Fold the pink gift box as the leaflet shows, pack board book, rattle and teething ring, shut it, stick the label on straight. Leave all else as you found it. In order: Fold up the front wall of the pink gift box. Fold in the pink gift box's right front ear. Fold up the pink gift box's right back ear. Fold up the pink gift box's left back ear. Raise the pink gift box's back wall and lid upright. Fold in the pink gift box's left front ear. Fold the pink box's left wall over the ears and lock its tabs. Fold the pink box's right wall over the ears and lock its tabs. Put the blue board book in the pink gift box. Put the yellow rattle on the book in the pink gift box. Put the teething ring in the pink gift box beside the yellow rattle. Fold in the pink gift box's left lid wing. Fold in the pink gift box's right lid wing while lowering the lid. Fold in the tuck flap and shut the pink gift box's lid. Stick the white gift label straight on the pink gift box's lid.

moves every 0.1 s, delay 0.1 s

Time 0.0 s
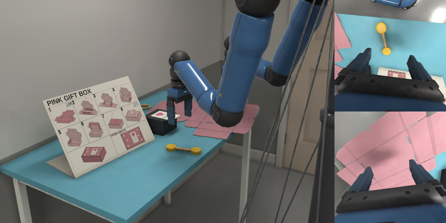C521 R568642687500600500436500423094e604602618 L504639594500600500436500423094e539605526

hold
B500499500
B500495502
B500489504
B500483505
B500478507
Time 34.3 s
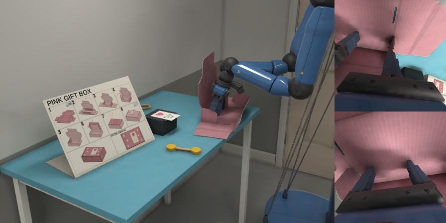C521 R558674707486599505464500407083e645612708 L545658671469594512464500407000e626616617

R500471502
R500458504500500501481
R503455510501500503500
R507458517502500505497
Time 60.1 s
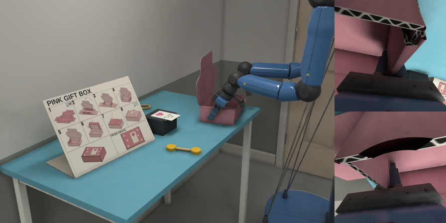C521 R565673730455588517464499407006e670616711 L543669674455587521463504407018e632616612

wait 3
R502512498 L498501497500500500500
R502514498 L497501495503500499500
L496500494504500499500
R503515499 L495499494504500499500
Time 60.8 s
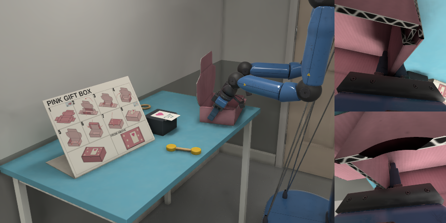C521 R565673730455588517464499407006e670616711 L543670674456586524463507407017e633616612

L496498496501500500500
L496498497498501501500
L497499499495501502500
L497499499494500502500
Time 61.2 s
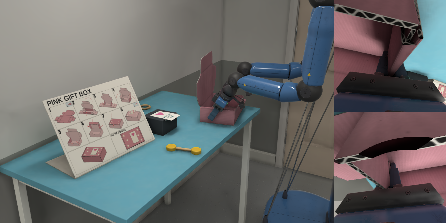C521 R565673729455588517464499407006e670616711 L543669673455586523463506407016e633616612

hold
L497500500498501501500
hold
hold
L497500498500501500500
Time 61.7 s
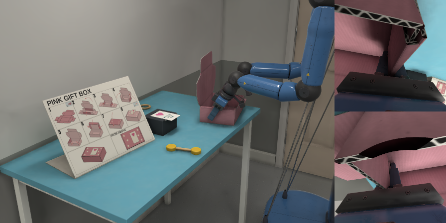C521 R565673729455588517464499407006e670616711 L543669673454587520464502407016e632616612

L496500497502501500500
L496500496503501499500
L496499496503501499490
L497499498500501500500
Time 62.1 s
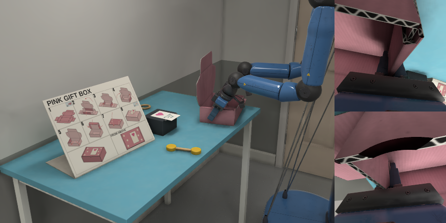C521 R565673729455588517464500407006e670616711 L543670673455587522464504407015e633616612

L497498500497501502500
hold
L498499500499501501500
hold
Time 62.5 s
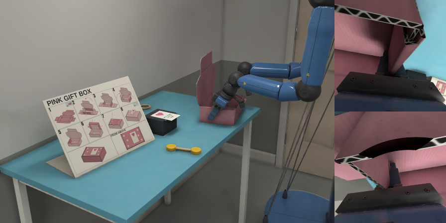C521 R565673729455588517464499407006e670616711 L543669673454587519464502407014e632616612

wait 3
L498500500500501501509
L498501500
L498505500
L498509500
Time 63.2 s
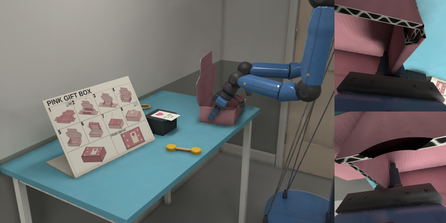C521 R565673729455588517464500407006e670616711 L543670673454587519464502407014e632616612

L497513500
L498517499499501500509
L499521499
L499523498499501499509
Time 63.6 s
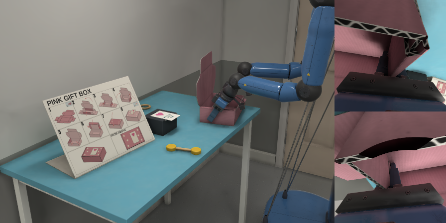C521 R565673729455588517464500407006e669616711 L543671673453586519464501407016e632616612

L498522498
hold
hold
L497521499
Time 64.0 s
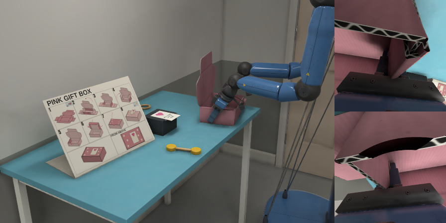C521 R565673729455588517464500407006e669616711 L543672673455587519463501407016e631616613

L497523499
hold
L496523499
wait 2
L496516499501500503492
L496510499
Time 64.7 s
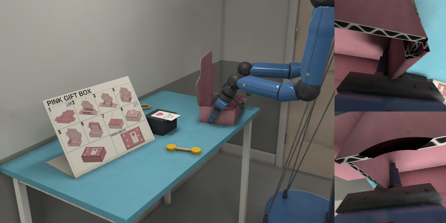C521 R565673729455588517464500407006e669616711 L543672673456588519463501407016e631616613

L496504500
L496500500
L497500500
hold
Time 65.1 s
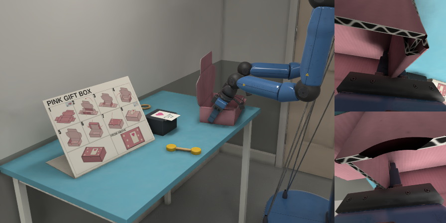C521 R565673729455588517464500407006e670617711 L543672673456588518464501407014e632617613

hold
L497500501501501503497
hold
L497505500
L497510500501501503509
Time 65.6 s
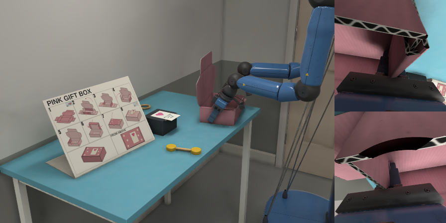C521 R565673729455588517464500407006e670616711 L543672673456588518464501407014e632616613

L496515500
L497519499
L497520499501501502509
hold
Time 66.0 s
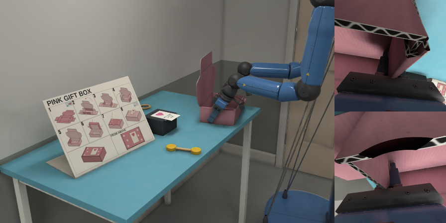C521 R565673729455588517464500407006e669616711 L543672673455587518464501407015e631616613

hold
L497522499
L497524499
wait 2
L496517499501501502490
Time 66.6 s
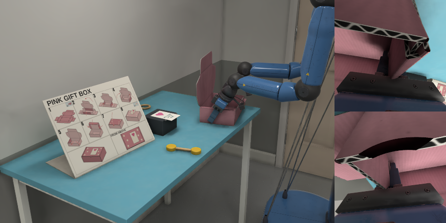C521 R565673729455588517464500407006e669616711 L543672673455588518464501407015e631616613

L496510499
L496504500501501503500
L496500500501501503510
L497499500501501503505
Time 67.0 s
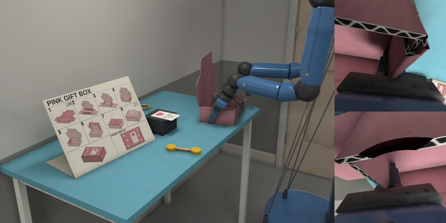C521 R565673729455588517464500407006e670616711 L543672673456588518464501407014e631616613

hold
hold
hold
L498503501
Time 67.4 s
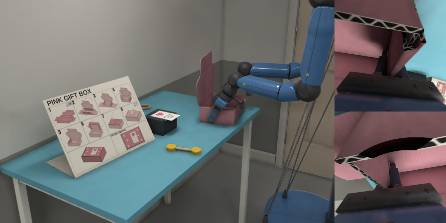C521 R565673729455588517464500407006e670616711 L543671672454587518464500407019e632616613

hold
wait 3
L499503500501500500497
L499503500501500500496
hold
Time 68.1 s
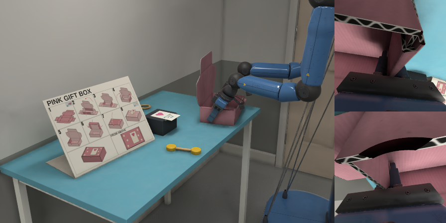C521 R565673729455588517464500407006e670616711 L543671672454587519463501407019e632616612

hold
hold
L498503500500500500497
hold
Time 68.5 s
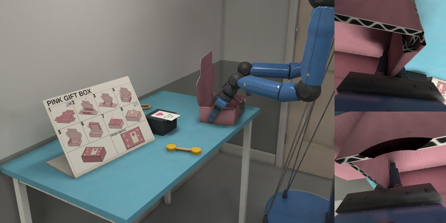C521 R565673729455588517464500407006e670616711 L543671673454587519463501407016e632616612

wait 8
L498504499
L498508499
L498513499
L498518499500501500496
L498522498500501500509
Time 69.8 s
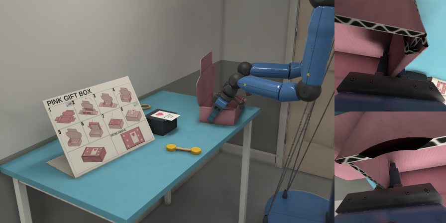C521 R565673729455588517464500407006e669616711 L543671673453586519464501407015e632616612

L498522498
hold
hold
hold
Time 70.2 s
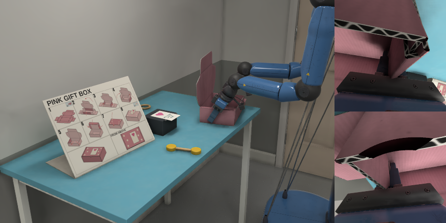C521 R565673729455588517464500407006e669616711 L543672673455587519464501407015e631616613

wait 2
L497521499
L497523499
hold
L496523498
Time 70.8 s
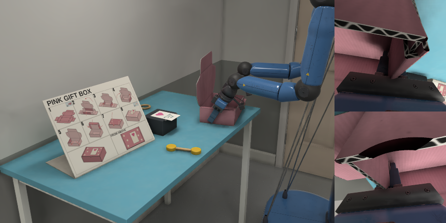C521 R565673729455588517464500407006e669616711 L543672673456588519463501407015e631616613

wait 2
L496516499501500502492
L497510499
L496504500
L496500500
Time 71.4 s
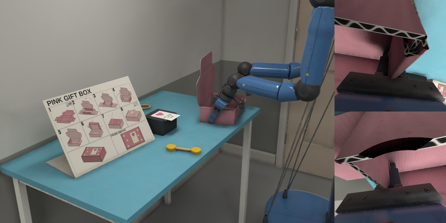C521 R565673729455588517464500407006e669616711 L543672673456588518464501407015e631616613

L496499500501501503494
hold
hold
hold
hold
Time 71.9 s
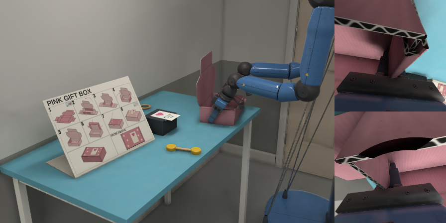C521 R565673729455588517464500407006e670616711 L543672673456588518464501407014e632616613

hold
hold
L497498501502501503509
L497499501
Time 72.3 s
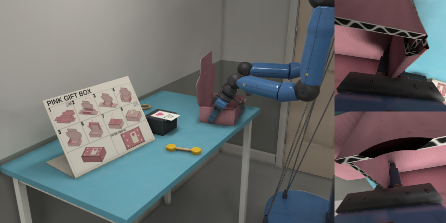C521 R565673729455588517464500407006e670616711 L543672672456588517464500407013e631616613

L497506500502501501509
L497511500
L497516499
L498520499
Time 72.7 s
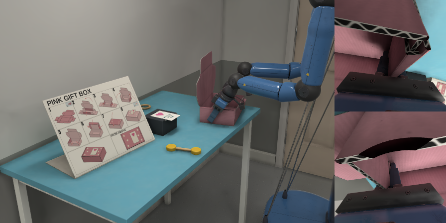C521 R565673729455588517464500407006e669616711 L543672673454587518464500407015e632616613

L497520499
hold
hold
hold
